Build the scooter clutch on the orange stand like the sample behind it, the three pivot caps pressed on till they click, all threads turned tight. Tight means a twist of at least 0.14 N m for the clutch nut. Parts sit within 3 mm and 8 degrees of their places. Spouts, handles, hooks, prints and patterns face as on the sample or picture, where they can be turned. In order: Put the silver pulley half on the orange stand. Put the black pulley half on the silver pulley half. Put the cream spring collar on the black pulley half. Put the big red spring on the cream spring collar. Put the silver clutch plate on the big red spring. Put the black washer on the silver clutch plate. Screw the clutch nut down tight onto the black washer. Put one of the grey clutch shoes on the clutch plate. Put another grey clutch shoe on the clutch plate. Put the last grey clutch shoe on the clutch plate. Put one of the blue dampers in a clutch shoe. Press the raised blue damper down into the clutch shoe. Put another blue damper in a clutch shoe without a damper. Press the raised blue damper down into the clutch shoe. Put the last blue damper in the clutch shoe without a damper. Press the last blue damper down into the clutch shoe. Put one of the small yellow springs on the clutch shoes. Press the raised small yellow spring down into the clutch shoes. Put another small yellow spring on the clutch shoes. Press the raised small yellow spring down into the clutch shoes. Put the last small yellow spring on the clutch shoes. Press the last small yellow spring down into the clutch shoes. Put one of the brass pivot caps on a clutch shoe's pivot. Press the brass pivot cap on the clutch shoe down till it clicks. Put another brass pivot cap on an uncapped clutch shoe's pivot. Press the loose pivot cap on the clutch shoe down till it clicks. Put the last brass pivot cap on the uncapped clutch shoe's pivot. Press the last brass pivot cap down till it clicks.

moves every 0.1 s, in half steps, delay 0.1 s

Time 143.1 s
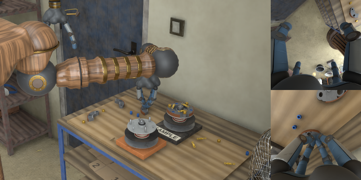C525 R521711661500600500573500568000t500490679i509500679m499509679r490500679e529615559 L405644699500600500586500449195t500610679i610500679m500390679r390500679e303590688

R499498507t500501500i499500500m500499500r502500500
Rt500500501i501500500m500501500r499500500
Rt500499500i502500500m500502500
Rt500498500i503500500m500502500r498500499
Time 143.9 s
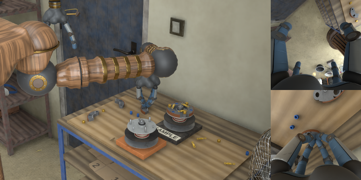C525 R521711662500600500573500568012t500484680i515500679m499516679r485500679e528616560 L405644699500600500586500449195t500610679i610500679m500390679r390500679e303590688

Ri503500500
Rt500499500i503500500m501501500r497500500
R499492498t500498500i504500500m501503500r496500500
R499486498
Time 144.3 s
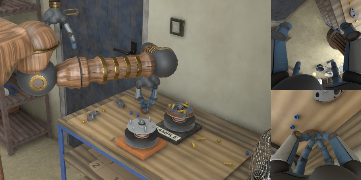C525 R521710662500600500573500568020t500479679i519500679m500519679r481500679e528615559 L405644699500600500586500449195t500610679i610500679m500390679r390500679e303590688

R497478499t500499500r497500500
R497472499
R499470498e497484508
R499474498
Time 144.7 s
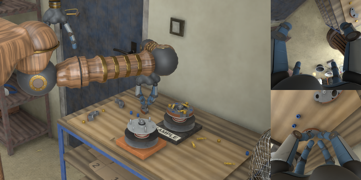C525 R521705662500600500573500568024t500478679i521500679m500522679r478500679e528612559 L405644699500600500586500449195t500610679i610500679m500390679r390500679e303590688

R499484498
hold
hold
R498498501
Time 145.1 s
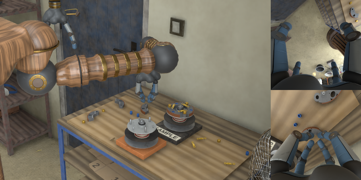C525 R521703662500600500573500568024t500478679i521500679m500522679r478500679e529611559 L405644699500600500586500449195t500610679i610500679m500390679r390500679e303590688

R497498499t500498500i503500500m500503500r498500500
R494498487500494500500t500492500i508500500m500508500r492500500
R492500477500490500500t500487500i514500500m500513500r487500500
R493508473500488500500t500484500i516500500m500516500r484500500
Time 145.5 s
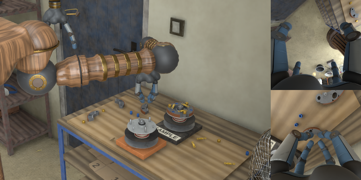C525 R520703659500600500570500571037t500471679i528500679m500528679r472500679e529611557 L405644699500600500586500449195t500610679i610500679m500390679r390500679e303590688

R493514475500488500500t500489500
R496510485
hold
R497500499
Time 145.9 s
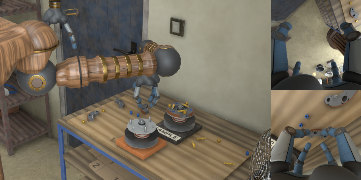C525 R520706656500600500567500575060t500460679i539500679m500540679r461500679e530612554 L405644699500600500586500449195t500610679i610500679m500390679r390500679e303590688

hold
hold
R499506498
R498516496500498500500
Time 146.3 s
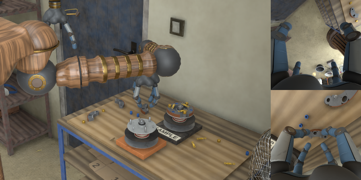C525 R519706656500600500567500575060t500460679i539500679m500540679r460500679e530613554 L405644699500600500586500449195t500610679i610500679m500390679r390500679e303590688

R498528496e496516515
R499534498e496518511
R499528498e496518511
R497520499
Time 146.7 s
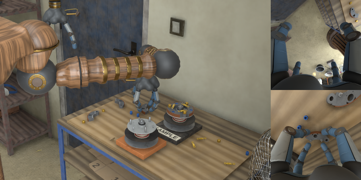C525 R519713656500600500566500575060t500460679i539500679m500540679r460500679e530616555 L405644699500600500586500449195t500610679i610500679m500390679r390500679e303590688

R497508499
hold
Rt500503500i497500500m500498500r503500500
Rt500509500i491500500m500492500r509500500
Rt500512500i488500500m500488500r512500500
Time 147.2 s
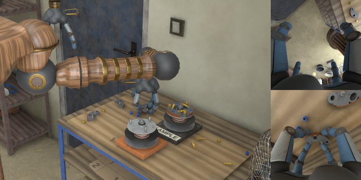C525 R519715656500600500566500575058t500462679i538500679m500539679r461500679e530617555 L405644699500600500586500449195t500610679i610500679m500390679r390500679e303590689

Rt500512500i498500500m500488500r513500500
Rt500502499i496500498m500498499r504500498
Rt500504496i490500495m501497497r508499495
Rt500506495i483499492m501497496r511497493
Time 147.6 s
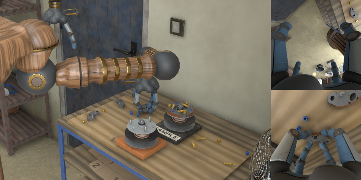C525 R519714656500600500566500575043t500468680i537500680m499530679r466502680e530617555 L405644699500600500586500449195t500610679i610500679m500390679r390500679e303590688

Ri485499493r512496494
Ri487500495r511496495
Rm503498500r511495496
Rm503499500
hold
